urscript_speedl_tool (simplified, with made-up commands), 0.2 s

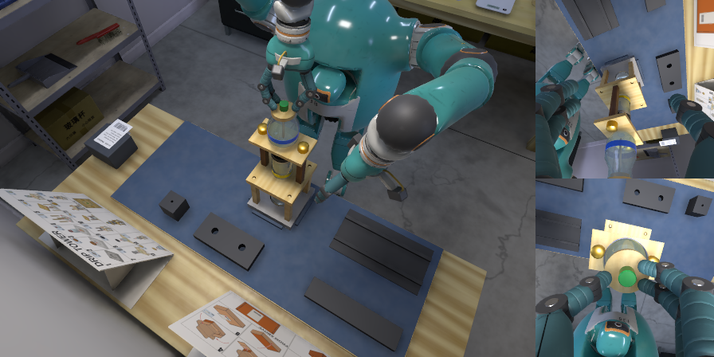R 24 501 502, -6 99 -11, -95 -3 30, 28, tips 0 -23 146, 12 22 147, -12 22 147. L 135 550 333, -15 97 21, -83 0 -56, 100, tips 0 59 146, 12 -58 147, -12 -58 147. Base. Camera 943, -2 85 53, 100 3 0

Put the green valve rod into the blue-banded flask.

right: speedl(in_tool([0.001, 0.000, -0.010, 0.00, 0.00, 0.00]), a=5)
right: rq_move(197)
right: set_thumb([0.000, 0.000, 0.000])
right: set_index([0.000, 0.000, 0.000])
right: set_middle([0.000, 0.000, 0.000])
left: speedl(in_tool([0.000, 0.000, 0.000, 0.00, 0.00, 0.00]), a=5)
left: rq_move(53)
left: set_thumb([0.000, 0.000, 0.000])
left: set_index([0.000, 0.000, 0.000])
left: set_middle([0.000, 0.000, 0.000])
set_base([0.000, 0.000, 0.00])
